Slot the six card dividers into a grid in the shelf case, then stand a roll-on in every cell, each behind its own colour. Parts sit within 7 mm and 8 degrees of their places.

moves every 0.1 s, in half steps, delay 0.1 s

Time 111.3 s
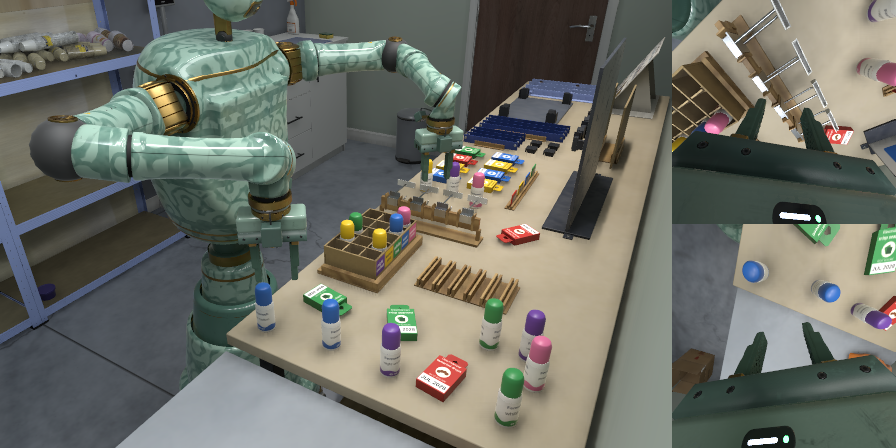C529 R473631443500600500600500508050e401566434 L566640571500600501597499523050e540574638

L586498568501500498500
L586500566
L586504566
L581510561
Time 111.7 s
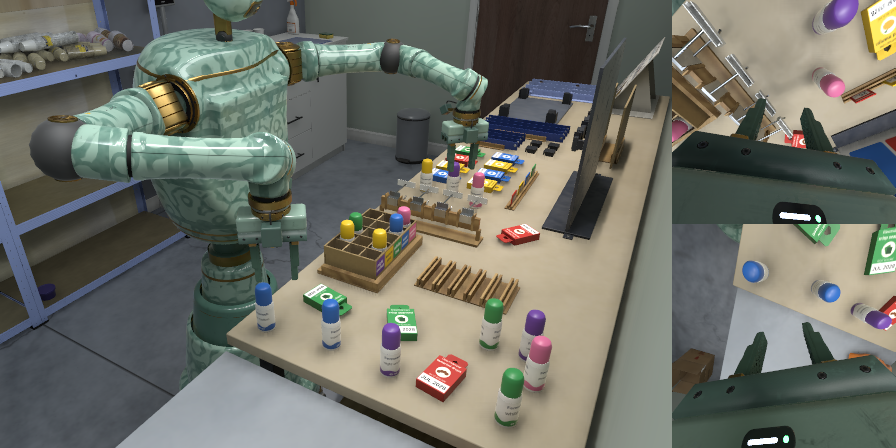C529 R473631443500600500600500508050e401566434 L585640586501600501597499523050e539576641

L559522542
L533532524
L515522509
hold
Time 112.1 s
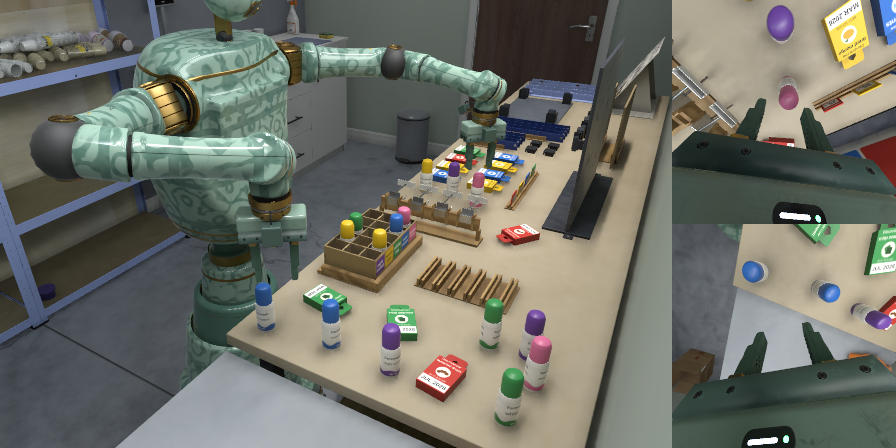C529 R473631443500600500600500508050e401566434 L598645597500600501597499523050e539580638

hold
hold
hold
hold
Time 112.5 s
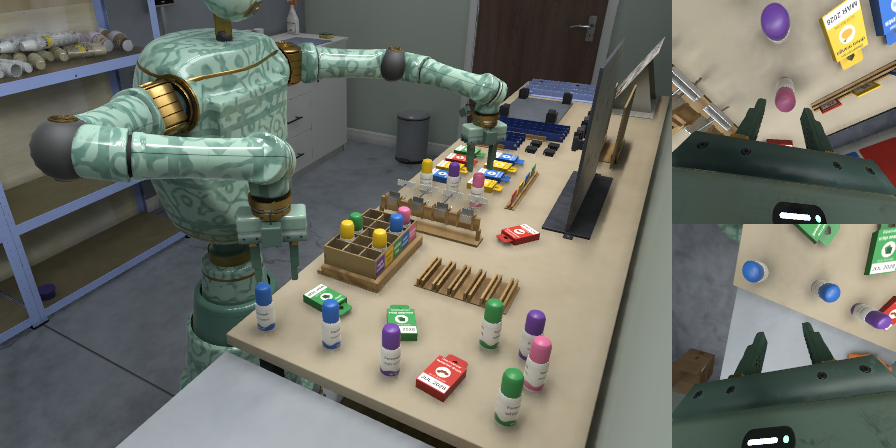C529 R473631443500600500600500508050e401566434 L599645597501600502597498523050e539581638

L501526502
L501550502
L501550502
L500536500
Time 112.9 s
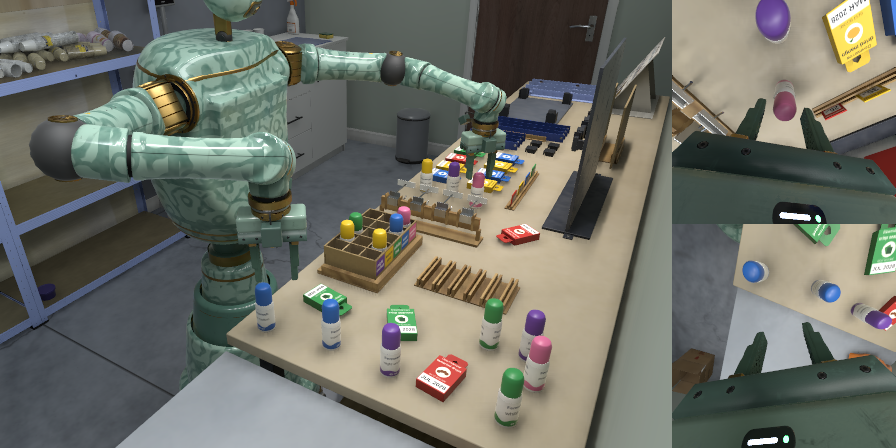C529 R473631443500600500600500508050e401566434 L599652597501600502597499523050e539584637

L498518501
hold
L500500500
L500500500500500500476
